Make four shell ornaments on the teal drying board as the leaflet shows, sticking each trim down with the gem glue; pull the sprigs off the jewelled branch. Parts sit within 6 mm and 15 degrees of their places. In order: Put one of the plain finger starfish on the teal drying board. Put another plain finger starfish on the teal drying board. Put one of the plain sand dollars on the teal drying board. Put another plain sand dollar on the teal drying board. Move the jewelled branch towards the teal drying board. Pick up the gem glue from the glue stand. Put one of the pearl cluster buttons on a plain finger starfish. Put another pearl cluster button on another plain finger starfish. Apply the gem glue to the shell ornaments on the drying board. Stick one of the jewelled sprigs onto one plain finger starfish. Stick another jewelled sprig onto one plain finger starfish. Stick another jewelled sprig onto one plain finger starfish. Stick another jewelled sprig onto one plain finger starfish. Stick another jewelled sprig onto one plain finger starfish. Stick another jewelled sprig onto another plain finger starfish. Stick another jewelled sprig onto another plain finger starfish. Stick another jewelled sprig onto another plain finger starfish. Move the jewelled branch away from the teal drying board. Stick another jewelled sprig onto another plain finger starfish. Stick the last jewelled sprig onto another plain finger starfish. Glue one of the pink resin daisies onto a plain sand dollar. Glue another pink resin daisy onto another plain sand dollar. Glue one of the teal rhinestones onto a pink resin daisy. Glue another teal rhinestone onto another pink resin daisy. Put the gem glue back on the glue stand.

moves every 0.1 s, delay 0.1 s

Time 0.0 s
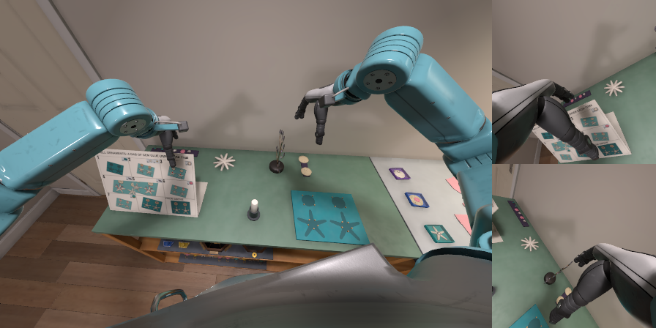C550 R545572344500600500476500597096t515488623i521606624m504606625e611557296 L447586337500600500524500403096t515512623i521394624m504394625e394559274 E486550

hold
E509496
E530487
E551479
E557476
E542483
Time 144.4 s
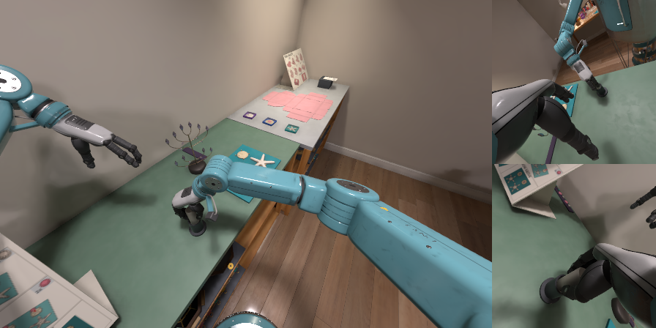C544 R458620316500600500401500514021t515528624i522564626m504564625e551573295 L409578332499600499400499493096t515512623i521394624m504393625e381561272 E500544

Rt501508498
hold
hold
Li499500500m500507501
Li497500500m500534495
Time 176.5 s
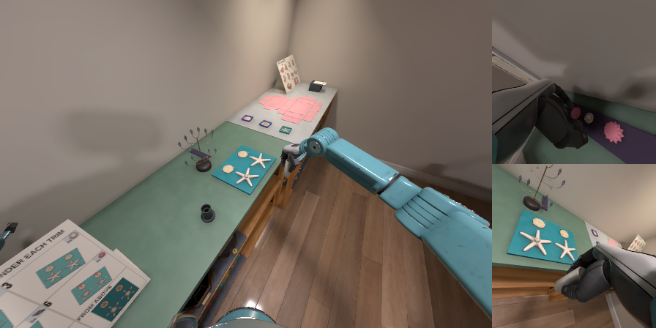C544 R545622372501600500462500593021t516528624i521564626m505563625e592574288 L316651277501600500590499543018t517476607i517431608m507456574e368565232 E500544

L500505500
hold
L500501500
hold
hold
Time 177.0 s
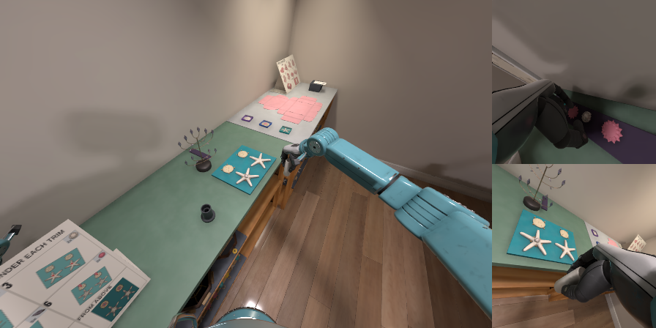C544 R545622372501600500462500593021t516528624i521564626m505563625e592574288 L316654277500600500590500543018t517476607i517431608m507456574e369568233 E500544

hold
L500501500
L500503501
L500505502
L499505503
L499505502
L500505502
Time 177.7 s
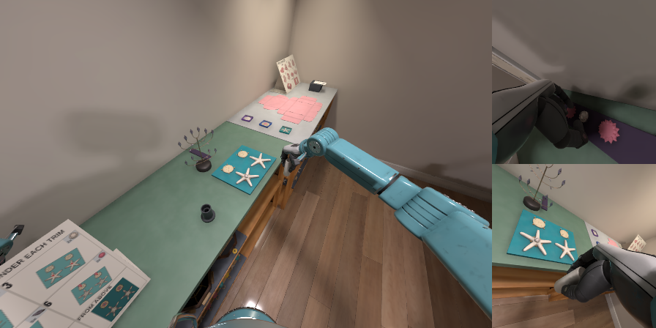C544 R545622372501600500462500593021t516528624i521564626m505563625e592574288 L315655278500600500590500543018t517476607i517431608m507456574e370570234 E500544

L500505502
L500505502
L500506501
L500506501
L500506501
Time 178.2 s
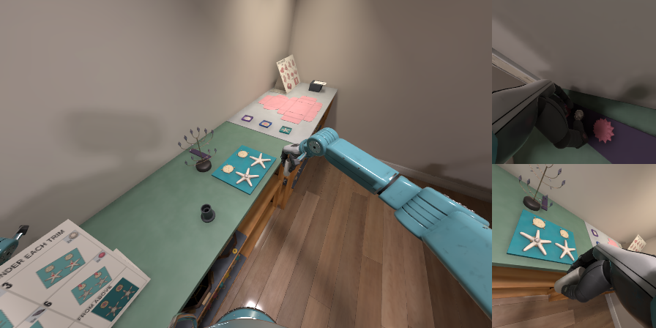C544 R545622372501600500462500593021t516528624i521564626m505563625e592574288 L315658279500600500590500543018t517476607i517431608m507456574e372573236 E500544

L501507501
L503510501
L504512501
L505514501
L500501502500500500500
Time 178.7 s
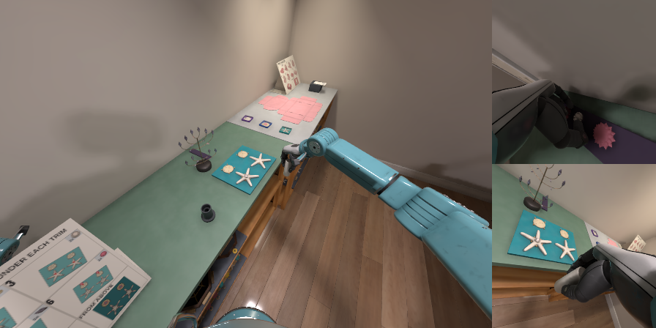C544 R545622372501600501462500593021t516528624i521564626m505563625e592575289 L313659280498600501590501543018t517476607i517431608m507456574e372575238 E500544

hold
hold
Rt502508498
hold
L499501501500500500500
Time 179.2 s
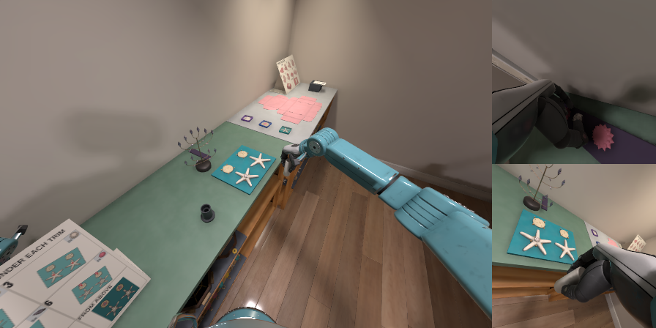C544 R545622372501600500462500593021t516528624i521564626m505563625e592574288 L313658280498600501590502543018t517476607i517431608m507456574e372575237 E500544

Le498495502
hold
Le497494503
hold
hold
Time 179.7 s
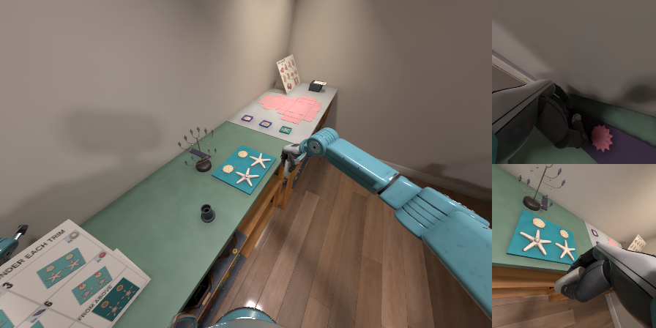C544 R545622372501600500462500593021t516528624i521564626m505563625e593574288 L313658280498600501590502543018t517476607i517431608m507456574e372573238 E500544

hold
hold
L500500500
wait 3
L502495499500500499500
L505491499499500498500
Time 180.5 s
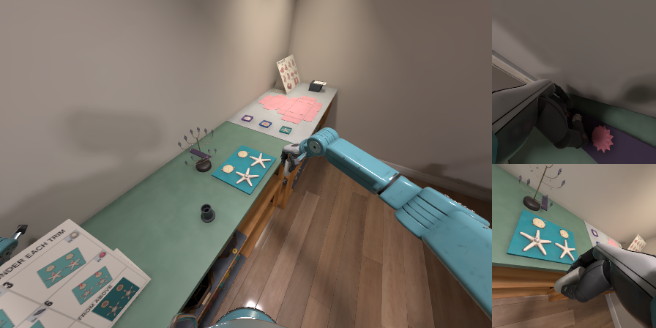C544 R545622372501600500462500593021t516528624i521564626m505563625e592574288 L313658280498600501590501543018t517476607i517431608m507456574e371572238 E500544

L505490499
L504492499
L502495500
L501498500500501499500
hold
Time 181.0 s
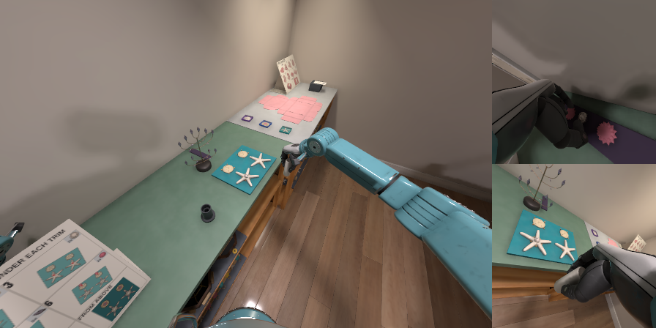C544 R545622372501600500462500593021t516528624i521564626m505563625e592574288 L315654279499600500590500543018t517476607i517431608m507456574e369568236 E500544

L500500500500500500500
Rt500508498
hold
hold
L501500496
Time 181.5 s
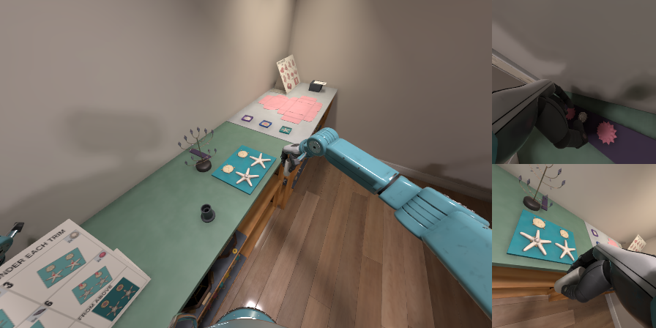C544 R545622372501600500462500593021t516528624i521564626m505563625e592574288 L315654279500600500590500543018t517476607i517431608m507456574e369567236 E500544

L501499493
L501499494
hold
hold
L500500500
hold
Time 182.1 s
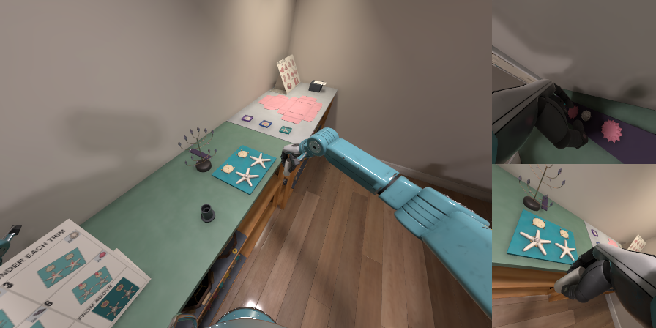C544 R545622372501600500462500593021t516528624i521564626m505563625e592574288 L316654277500600500590500543018t517476607i517431608m507456574e368565234 E500544

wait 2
L499501500
L499503501
L500505502
L500506502
L499506502
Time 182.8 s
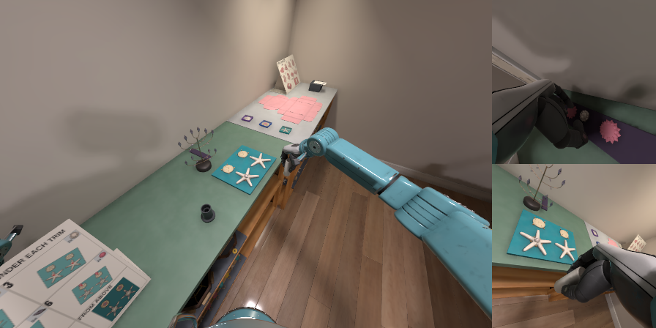C544 R545622372501600500462500593021t516528624i521564626m505563625e592574288 L316655278500600500590500543018t517476607i517431608m507456574e369568235 E500544

L499505502
L500506501
L499505501
L499505501
L499505501500500499500
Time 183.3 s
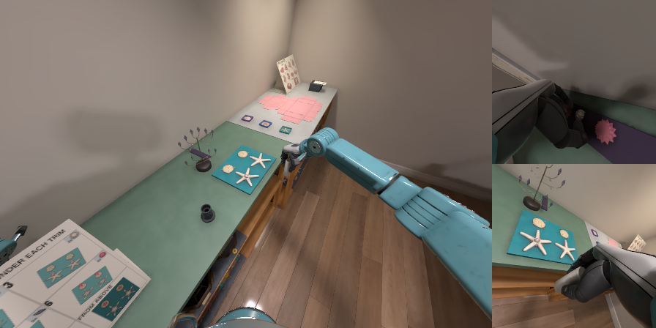C544 R545622372501600500462500593021t516528624i521564626m505563625e592574288 L315658279500600500590500543018t517476607i517431608m507456574e370570236 E500544

L499506501
L500506501
L501506501
L500505500
L500500500i500499500
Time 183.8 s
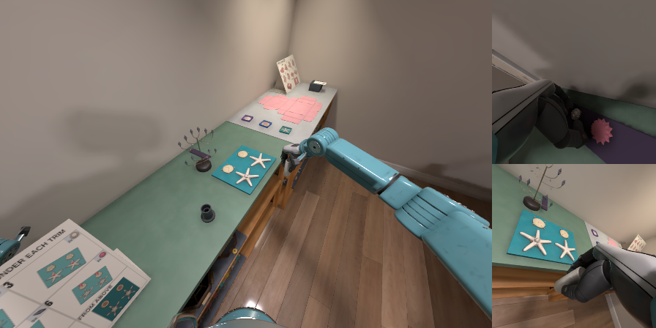C544 R545622372501600500462500593021t516528624i521564626m505563625e592574288 L315660279500600500590500543017t517476607i517431607m507456574e372573238 E500544

hold
hold
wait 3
Lt501497500i500503501
Lt501495500i500504501
Li501505500
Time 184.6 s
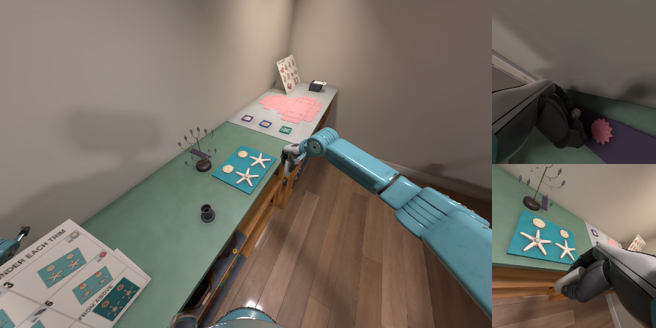C544 R545622372501600500462500593021t516528624i521564626m505563625e592574288 L315660279501600500590499543016t517475607i517432608m507456574e372573238 E500544

Li501505500
Lt500498500i501505500
Li500505500
Lt500498500i500502500
Lt500500499i500501499
L500501500t500498498i500502498m500500497
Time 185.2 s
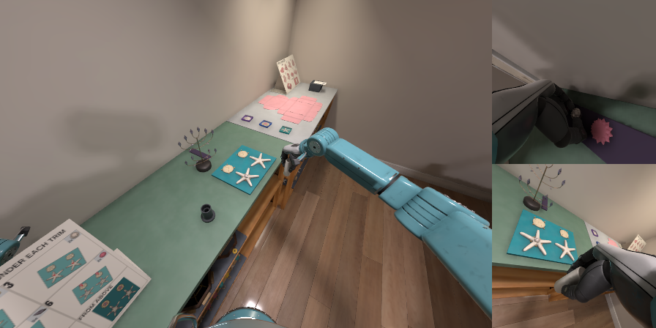C544 R545622372501600500462500593021t516528624i521564626m505563625e592574288 L315660279501600500590499543009t517471607i518438608m507456574e372573238 E500544

hold
L500501500t501497499i501504499m500500497
Lm500500497
L501502500m500500497
Lm500500497
Lt499498499m500500497
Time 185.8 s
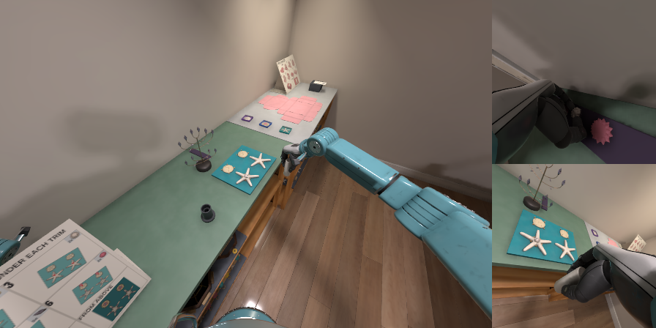C544 R545622372501600500462500593021t516528624i521564626m505563625e592574288 L315660279500600500590500543007t518469606i518438607m507456569e372574238 E500544

L500502500
Lm500500497
hold
hold
L500498500
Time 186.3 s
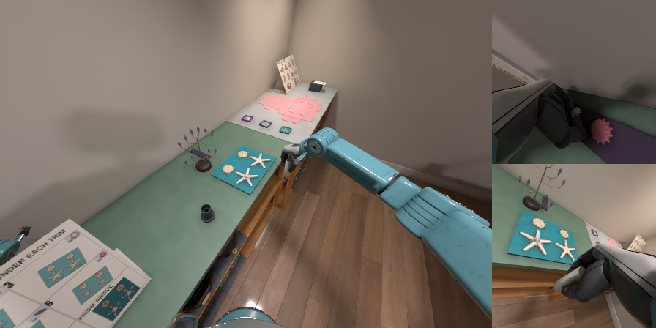C544 R545622372501600500462500593021t516528624i521564626m505563625e592574288 L315660279500600500590500543007t518469606i518438607m507456565e372574238 E500544

L501495500
L500492500
L501490501
L504485502
L509479505
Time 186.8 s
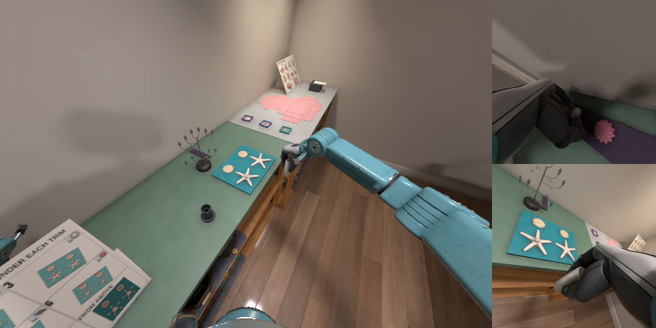C544 R545622372501600500462500593021t516528624i521564626m505563625e592574288 L315657279501600500590499543007t518469606i518438608m507456564e370571237 E500544

L517474510
L525471514
L530472516
L531474517
L528478515
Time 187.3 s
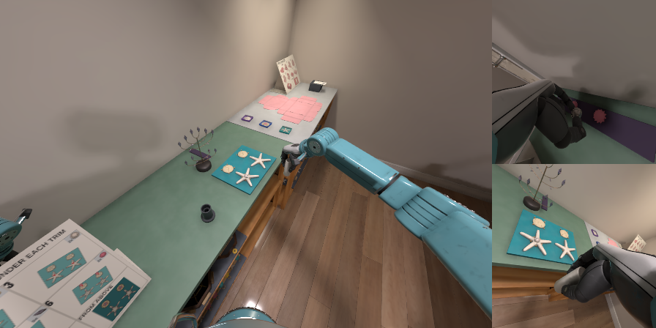C544 R545622372501600500462500593021t516528624i521564626m505563625e592574288 L327643286500600500590500543007t518469606i518438608m507456564e366559235 E500544

L523482513
L517486511
L512490508
L507495504
hold
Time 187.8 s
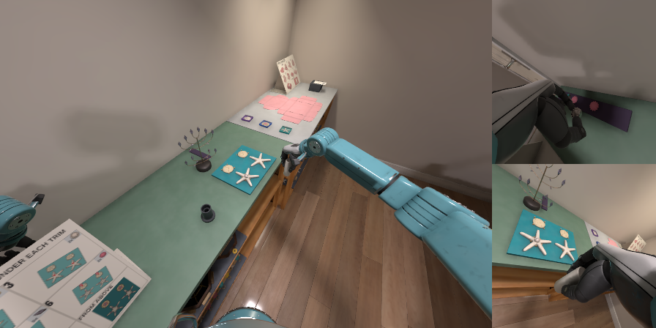C544 R545622372501600500462500593021t516528624i521564626m505563625e592574288 L337635291500600500590500543007t518469606i518438608m507456564e365556236 E500544

hold
hold
B501499501
B505495504
B511489508
B517483512
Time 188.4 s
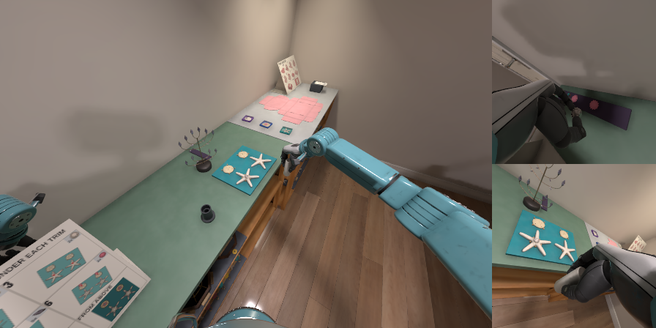C544 R546622372501600500462500593021t516528624i521564626m505563625e592574288 L338635292501600500590499543007t518469606i518438608m507456564e365556236 E500544

B522479517
B526474521
B531469524
B536465527
B539462529
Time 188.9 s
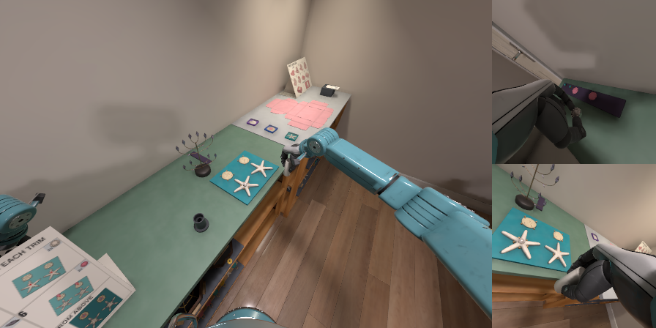C544 R545622372501600500462500593021t516528624i521564626m505563625e592574288 L338634292501600500590499543007t518469606i518438608m507456564e366556236 E500544

B542460532
B545457534
B548455536
B549454537
Rt502508498i499493498 B549453537
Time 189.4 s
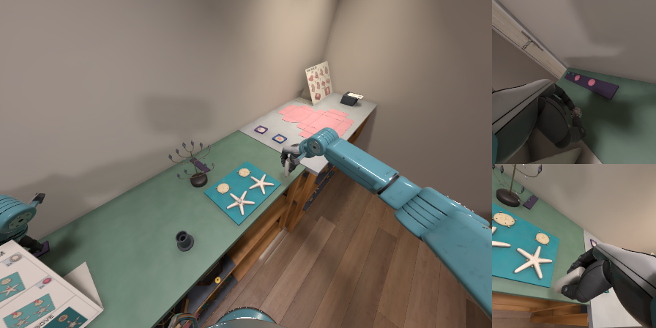C544 R545622372501600500462500593021t516528624i521564626m505563625e592574288 L337634291501600500590499543007t518469606i518438608m507456564e365556236 E500544

B549453537
B549454537
B548455536
B546456535
B543458533
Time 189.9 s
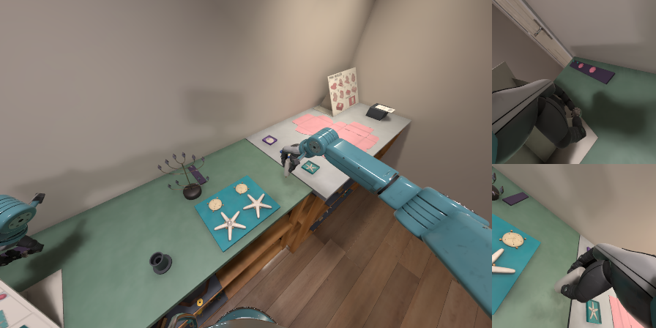C544 R545622372501600500462500593021t516528624i521564626m505563625e591574284 L337634291501600500590499543007t518469606i518438608m507456564e363556235 E500544

B540461530
B537465528
B533469525
B528473521
B522477517
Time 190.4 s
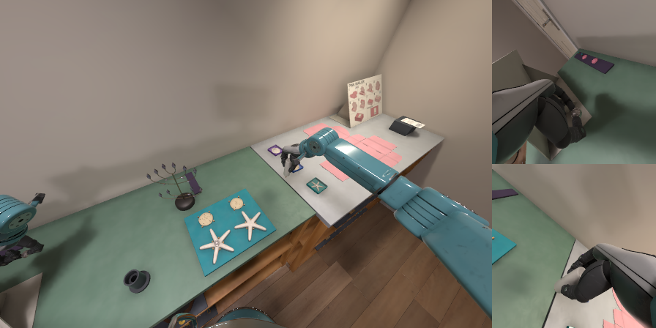C544 R545622372501600500462500593021t516528624i521564626m505563625e591574285 L337634291501600500590499543007t518469606i518438608m507456564e364556235 E500544

B517482514
Rt500507499 B512488510
B507493506
hold
hold
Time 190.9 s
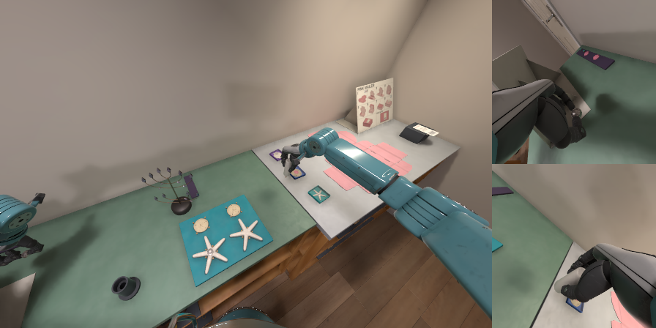C544 R545622372501600500462500593021t516527625i521564626m505563625e592574288 L338634291501600500590500543007t518469606i518438608m507456564e365556236 E500544

hold
hold
hold
R496501494500499500500
R490501487500497500500
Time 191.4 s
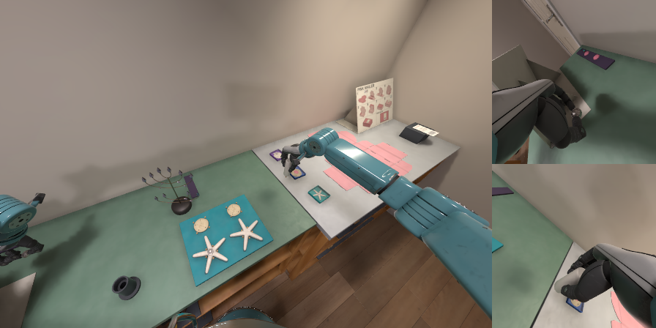C544 R545622372501600500462500593021t516527625i521564626m505563625e592574288 L338634291501600500590499543007t518469606i518438608m507456564e365556236 E500544

R484502480500494500500
R479503475500493500500
R474504468500491500500
R470504463500490500500
R468505460499489500500
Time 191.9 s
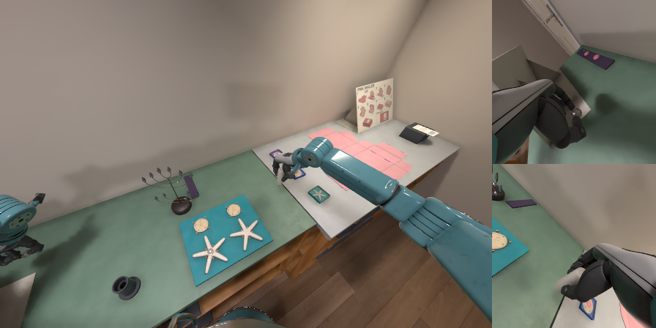C544 R532624356501600501449500586021t516527625i521564626m505563625e595579283 L338634291501600500590499543007t518469606i518438608m507456564e365556236 E500544

R468505460499489500500
R467505460499488500500
R467506459499488500500
R467505459500489501500
R469505461500489501500e493508498 Lt500499500i500505498m500499500
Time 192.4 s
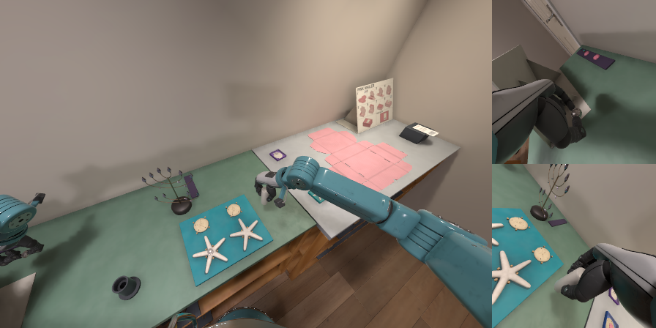C544 R516626337501600501433500575021t516527625i521564626m505563625e594583281 L338634291501600500590499543007t518469606i518438608m507456564e365556236 E500544

R471505464499490500500e491506500
R474506468499491500500
R479510474500493500500 Lt500499499i501504498
R484513480500494500500 Lt500500499i500503499m500501501
R491513489 Lm500501502
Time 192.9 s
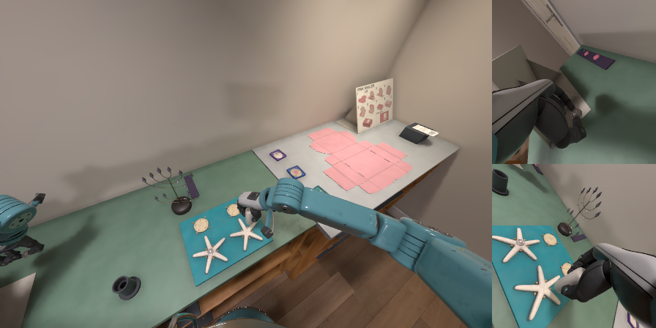C544 R502631320501600501422500563021t516527625i521564626m505563625e589588279 L338635291501600500590499543008t518470607i518439608m507455564e366556236 E500544

R497512496 Lm500501503
R499508499
R500504500
hold
hold
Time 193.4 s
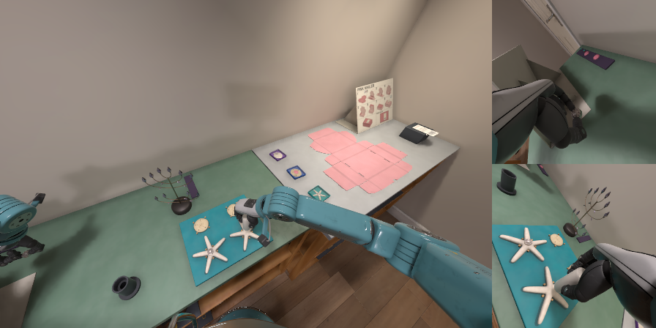C544 R501635318501600501421500561021t516527625i521564626m505563625e588591278 L338635291501600500590499543008t518470607i518439608m507456567e366556236 E500544

R500500500
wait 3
R500500500
R500502501499500501500
R501504501498500502500
R501505501498500502500
R500505500
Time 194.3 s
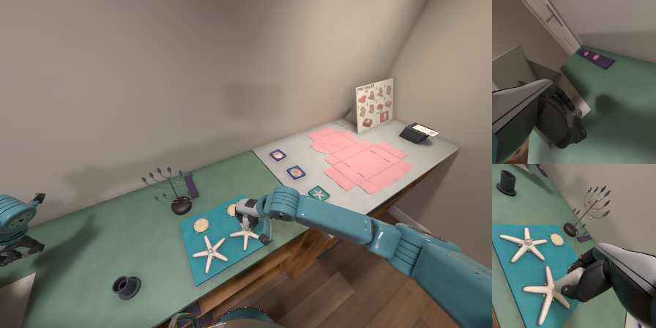C544 R501637318499600499421500561021t516527625i521564626m505563625e588591277 L338635291501600500590499543008t518470607i518439608m507456567e365556236 E500544

R500504500
R500504500
R500505500
R500505500
R500500500
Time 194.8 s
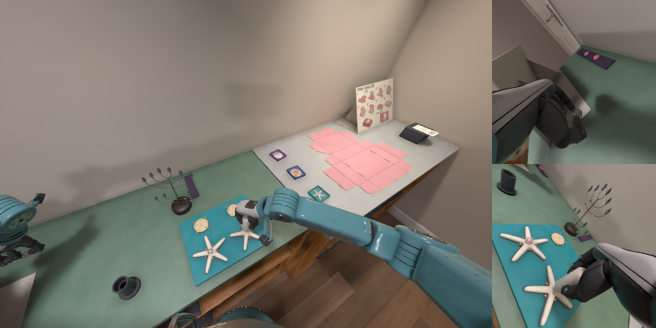C544 R501639318498600499421500561021t516527625i521564626m505562624e588592277 L338635291501600500590499543008t518470607i518439608m507456567e365556236 E500544

hold
R500500500t500509498m499499500
hold
hold
hold
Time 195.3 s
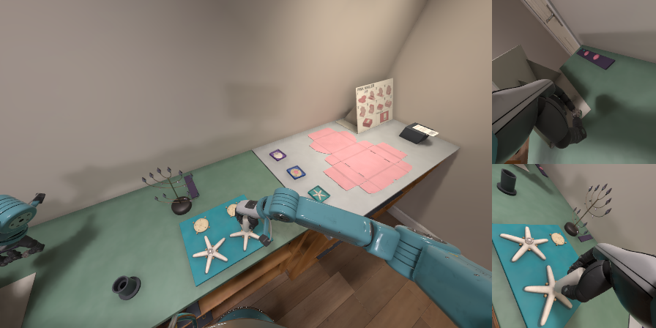C544 R501638318499600498421500561021t515527625i521564626m504563625e588591277 L338635291501600500590499543008t518470607i518439608m507456567e366556236 E500544

R500492500 L507505501499503498500
R503485501500501500500 L516510503498507496500
R511482507500504500500 L528511506497511494500
R521483513500507500500 L539509510497515491500
R532486519500512499500 L550503514497519490500
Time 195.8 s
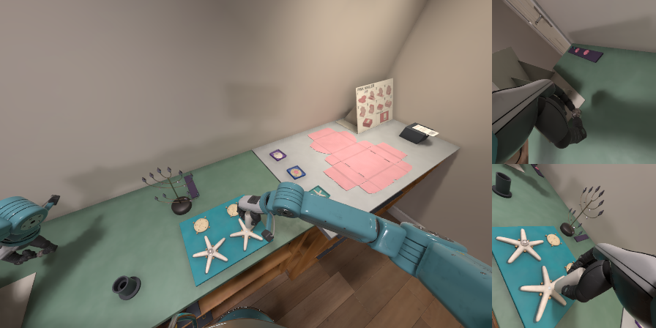C544 R504632320499600499424500565021t515527625i521564626m504563625e590590278 L347638293507600496595494531008t518470607i518439608m507456567e366558236 E500544

R539489523500515499500 L558497516497522489500
R540492524501515499500 L560491518498523490500
R536494522501514499500 L560488520499522490500
R531496519500512499500 L560487520500522491500
R526497516500510500500 L561488520500523492500t500498499i501503498
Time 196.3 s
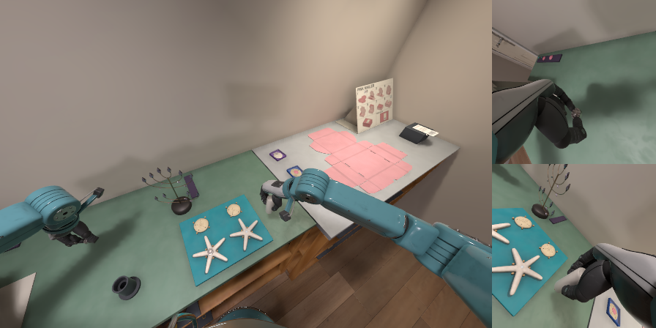C544 R523627331500600499443500582021t515527625i521564626m504563625e600585275 L378635302522597486597477492008t518470607i518439608m507456567e368564238 E500544

R520497512501507500500 L561489520501523493500
R515498508501505499500 L561491520501523493500m500499499
R508499505500503499500 L562494519502523494500
L563498518503524495500m500500498
L563501517504525495500m500500499e523520526
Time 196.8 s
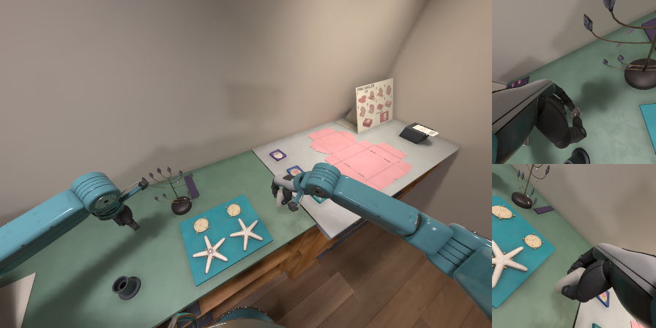C544 R532626336500600500451500587021t515527625i521564626m504563625e603583273 L412630312525594478581468452008t518470607i518439608m507456567e377578249 E500544

L563504517504525495500
L563508515505525496500
L563512513506526497500i500504498m500500499
L563515510507526498500
L563518508508527498500
